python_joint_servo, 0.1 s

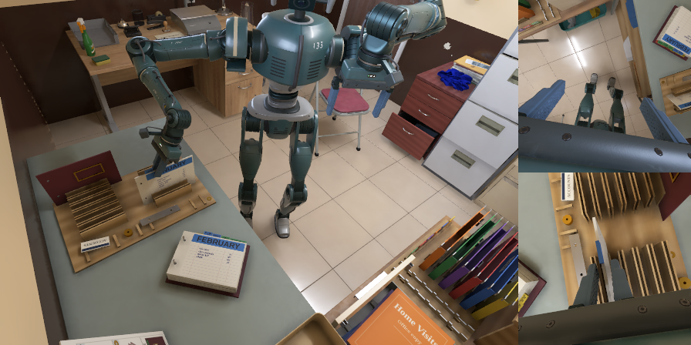R joints 55 84 -76 118 46 -77 -81, 400 -471 149, 28 -42 -86, -82 -57 1, 19. L joints 132 15 -113 68 -49 98 -133, 492 86 489, 0 0 -100, 0 -100 0, 110. Torso joints 469. Base. Camera 1089 -203 889, -68 8 -73, 4 100 8
right.servo_j([0.964, 1.458, -1.326, 2.054, 0.796, -1.340, -1.411])
right.gripper.move(0.019)
left.servo_j([2.312, 0.265, -1.964, 1.182, -0.858, 1.708, -2.319])
left.gripper.move(0.110)
torso.move(0.469)
base.move(0.000, 0.000, 0.000)

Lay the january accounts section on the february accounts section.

right.servo_j([0.956, 1.455, -1.331, 2.048, 0.789, -1.326, -1.405])
right.gripper.move(0.002)
